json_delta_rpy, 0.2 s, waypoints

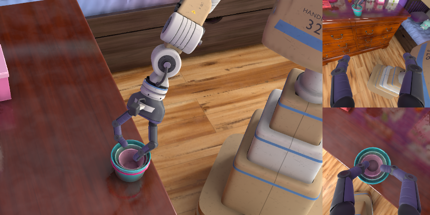R 670 -384 73, 53 -9 -84, -16 -99 0, 24, tips 0 -25 147, 0 16 132. L 324 93 230, 19 -77 -60, -89 -39 22, 126, tips 0 75 146, 0 -74 147. Camera 1360 -111 1023, -66 -20 -73, -39 92 10

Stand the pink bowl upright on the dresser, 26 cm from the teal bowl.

{"right": {"position": {"x": -6.3, "y": -16.8, "z": 7.8}, "rotation": {"roll": -3.6, "pitch": 0.0, "yaw": -2.5}, "thumb": {"thumb_x": 0.0, "thumb_y": -0.1, "thumb_z": 0.0}, "index": {"index_x": 0.0, "index_y": 0.1, "index_z": -0.1}}, "left": {"position": {"x": 0.8, "y": 0.5, "z": -0.3}, "rotation": {"roll": 0.0, "pitch": -0.1, "yaw": 0.0}}}
